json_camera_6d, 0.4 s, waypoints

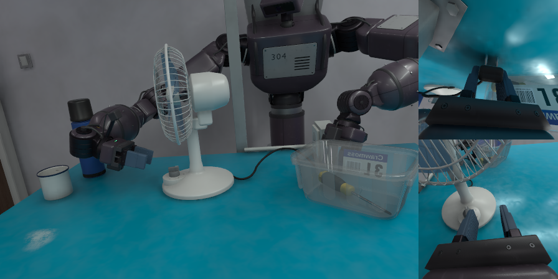R -172 52 809, 97 25 -7, -11 16 -98, 44. L 348 65 845, -28 96 8, 42 19 -89, 35. Camera 1113, -11 -96 -27
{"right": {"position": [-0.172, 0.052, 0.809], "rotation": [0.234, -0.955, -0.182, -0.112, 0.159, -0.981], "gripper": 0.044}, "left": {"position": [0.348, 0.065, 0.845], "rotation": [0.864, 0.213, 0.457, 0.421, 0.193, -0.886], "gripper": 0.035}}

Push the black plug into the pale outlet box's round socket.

{"right": {"position": [-0.172, 0.052, 0.809], "rotation": [0.234, -0.955, -0.182, -0.111, 0.160, -0.981], "gripper": 0.044}, "left": {"position": [0.346, 0.032, 0.844], "rotation": [0.878, 0.116, 0.465, 0.439, 0.192, -0.878], "gripper": 0.025}}
